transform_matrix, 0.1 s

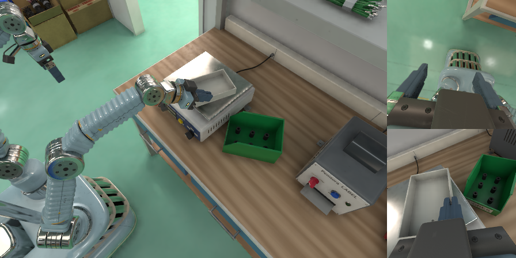R 730 -327 183, 76 -37 -54, -44 -90 1, 3. L 425 203 186, 0 0 -100, 0 -100 0, 94. Camera 343 -639 806, 36 36 -86, 67 -74 -3
right matrix: 0.490 -0.436 0.755 0.730 -0.231 -0.900 -0.369 -0.327 0.840 0.006 -0.542 0.183; gripper: 0.003
left matrix: 1.000 0.000 -0.002 0.425 0.000 -1.000 0.000 0.203 -0.002 0.000 -1.000 0.186; gripper: 0.094

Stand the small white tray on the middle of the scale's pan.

right matrix: 0.518 -0.306 0.798 0.759 -0.161 -0.952 -0.261 -0.294 0.840 0.007 -0.543 0.175; gripper: 0.000
left matrix: 1.000 0.000 -0.001 0.425 0.000 -1.000 0.000 0.203 -0.001 0.000 -1.000 0.186
